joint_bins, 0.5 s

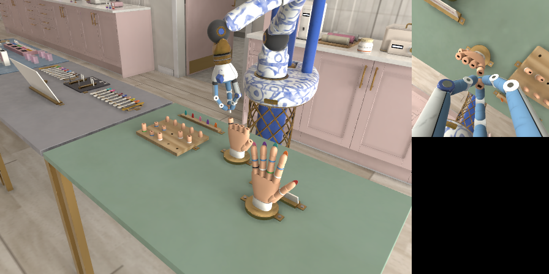R joints -29 45 -62 104 58 68 54, 517 -67 195, 7 21 -97, -35 -91 -23, 11, tips 0 -14 146, 11 6 146, -13 7 146. Torso joints 592. Base. Camera 1475 207 622, -82 -31 -49, -36 93 2

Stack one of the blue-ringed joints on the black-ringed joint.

131 128 132 128 130 127 120 0 128 128 128 128 128 128 128 128 128 128 128 128 128
